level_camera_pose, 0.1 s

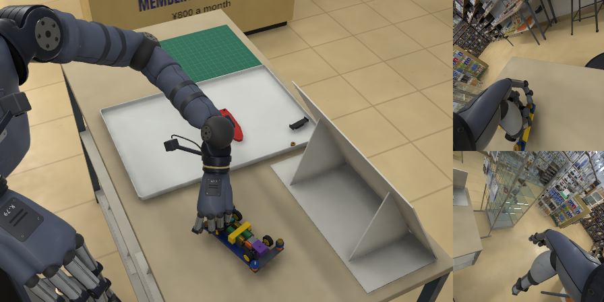R -190 542 341, 0 100 0, 90 0 -43, 96, tips 15 -12 123, 21 106 124, 4 106 125, -13 107 122, -28 104 102. L -41 976 752, 0 100 0, 8 0 100, 0, tips 11 -37 106, 26 -55 108, 7 -44 74, -10 -41 66, -22 -40 59. Base. Camera 1010, 0 70 71, 100 0 0
R452635335500600500590500457096t500500500i500500500m500500500r500500500l500500500 L490744438500600500508500600000t500500500i500500500m500500500r500500500l500500500 B500500500

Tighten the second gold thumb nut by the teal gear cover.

R453635335 L490744438500600500508500600002t497502500i503496500m500500499
